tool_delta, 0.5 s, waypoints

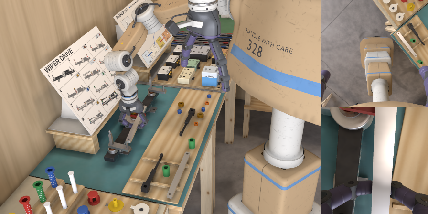R -157 839 1164, 2 99 12, 97 0 -23, 0, tips 0 -7 129, 0 4 129. L 69 389 738, 0 100 0, -54 0 84, 126, tips 0 75 146, 0 -74 147. Base. Camera 915, -4 54 84, 100 7 0

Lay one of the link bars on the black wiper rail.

R499501501500499500500t500517487i500474479 L500500500500500500500 B500500500
